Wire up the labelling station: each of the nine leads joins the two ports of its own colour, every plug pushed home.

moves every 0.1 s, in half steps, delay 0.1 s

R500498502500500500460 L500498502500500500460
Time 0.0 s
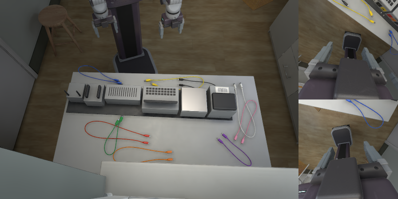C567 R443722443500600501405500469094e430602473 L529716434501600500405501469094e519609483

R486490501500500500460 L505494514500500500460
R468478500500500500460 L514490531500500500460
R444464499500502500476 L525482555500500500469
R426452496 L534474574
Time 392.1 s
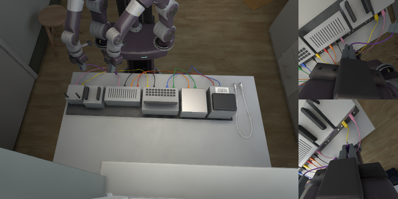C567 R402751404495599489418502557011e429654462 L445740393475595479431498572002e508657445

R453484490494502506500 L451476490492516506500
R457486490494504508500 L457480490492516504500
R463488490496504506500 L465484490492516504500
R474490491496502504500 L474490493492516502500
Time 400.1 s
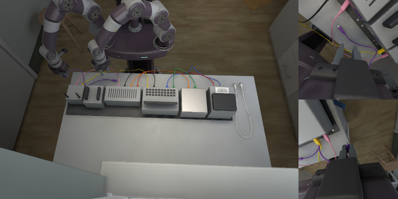C567 R372771404500600500402500522011e406662437 L433766407499600499418499442028e485669435

L520498505502472498500
L512498503502484498500
hold
hold
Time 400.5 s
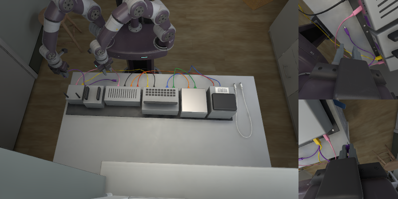C567 R373771404500600500402500522011e406662437 L436766407500600500427501432028e485668435

hold
L506506500498488500496
L510516498498474500500
L512520495500468500500
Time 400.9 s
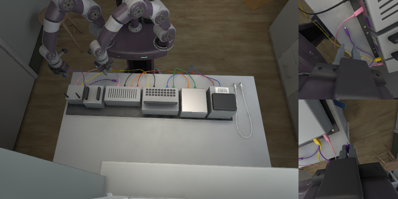C567 R373771404500600500402500522011e406662437 L437768407501600500433500426024e485669435

L512522495500466500500
L512524495500464500500
L512524495500464500500
L512522493500464502500
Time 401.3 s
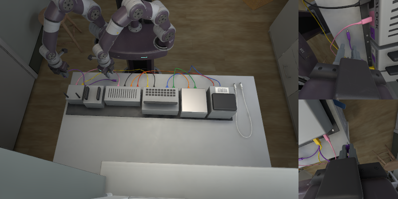C567 R372771404500600500402500522011e406662437 L439773406501600500452501412024e484670433

L512522493500464500500
L512522495500466500500
L512524495498466500500
L510526496498470500500
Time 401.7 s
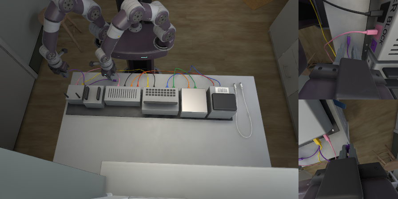C567 R372771404500600500402500522011e406662437 L441779404500600500480500402024e483673431

L508528498500478500500
L506530500500488500500
L504530500
L502518502
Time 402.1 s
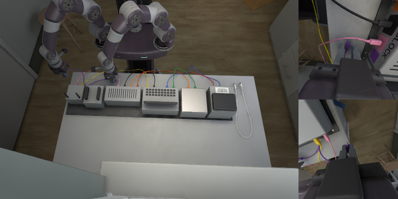C567 R372771404500600500402500522011e406662437 L442786404501600500491501400024e481676429

L502506502500500502487
L502504502
L502508500
L502512500
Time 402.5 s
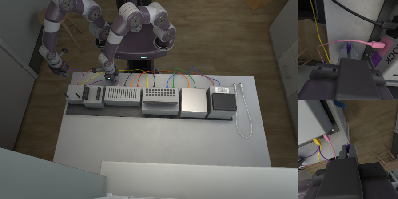C567 R373771404500600500402500522011e406662437 L442787404500600501491501400012e481677428

L500512502498500500497
L500510502498500500494
L500510502500500500494
L500510502502500500495
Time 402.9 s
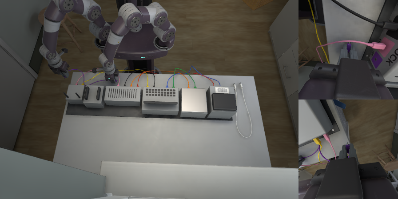C567 R373771404500600500402500522011e406662437 L442788403500600500491500400010e480677428

hold
hold
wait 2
L502492502500504500500
L502478502500510500500
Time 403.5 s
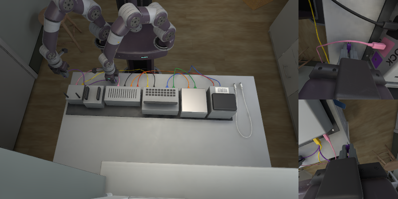C567 R373771404500600500402500522011e406662437 L442788404500600500490500401010e480677428

L500470500500522500500
L502474502500532500500
L502478502500538500500
R506498502 L502480500502538500500
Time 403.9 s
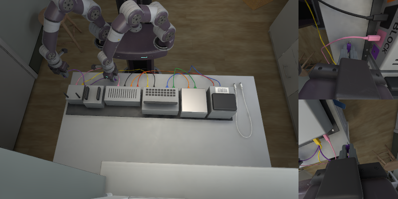C567 R372771404500600500402500522011e406662437 L442783404500600500472500404010e482675430

R522496503500494500500 L502480500500538500500
R542494504500488500500e522486507 L502480500500538500500
R566490507500484500500e533480512 L502480502500538500500e500496500
R578488508500480500500 L502482500500538500500
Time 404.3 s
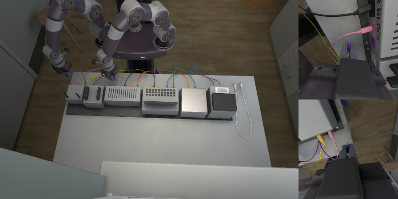C567 R381770405500600500401500514011e411659439 L442778403501600500443500418010e484672430

R568490509500482498500 L502482500500538502500
R548492506500488498500 L502480500500538502500
R526496503500494498500 L500480500500538500500
R510498502 L500480498500538500500
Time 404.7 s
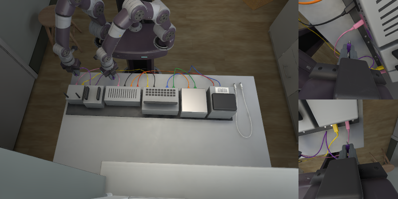C567 R391768406500600500400500505011e416657442 L442775403500600500424500435010e485671431

L502482498500536500500
L504482498500536500500
L504482496500538500500
L502484492500538500500
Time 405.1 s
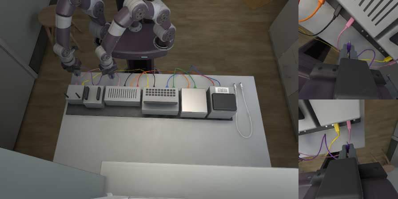C567 R391768406501600500400500505011e416657442 L442771402500600500408500462010e487669432

L501490488500538500500
L503500486500538500500
L503506486500538500500
L503512488500536500500
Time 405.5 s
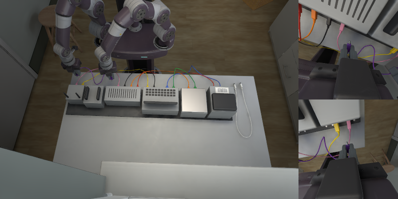C567 R391768406500600500400500505011e416657442 L442770399501600500401501490010e487669430

L503522484498528502500
L503532482498516502500
L501536482
L501534484500502500500
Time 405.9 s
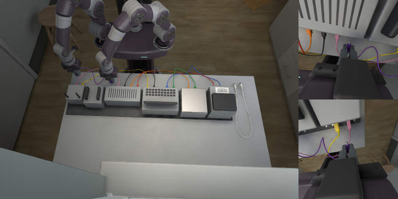C567 R391768406500600500400500505011e416657442 L442777395500600500400500504010e484673427

L502520490
hold
hold
hold
